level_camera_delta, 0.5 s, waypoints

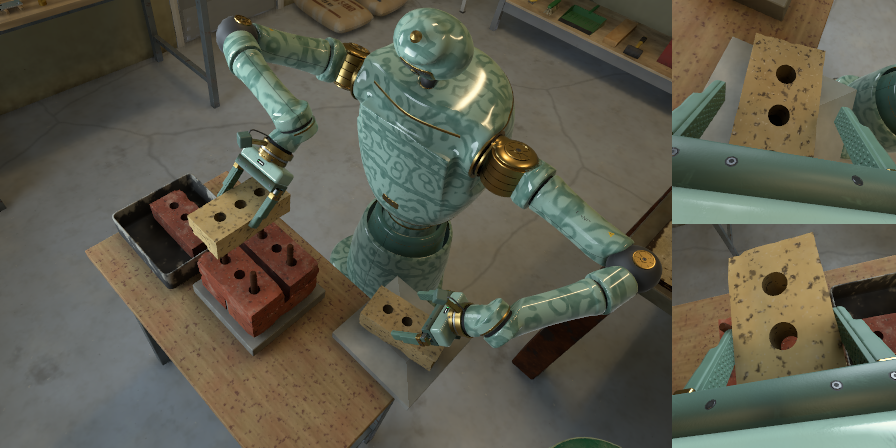R -132 750 623, -51 69 -51, -71 -1 70, 92. L 248 916 483, -59 70 41, 57 -1 82, 110. Base. Camera 1762, 7 78 62, 100 -9 0

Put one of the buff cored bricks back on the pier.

R500506499499501500490 L500499501500500500500 B500500500
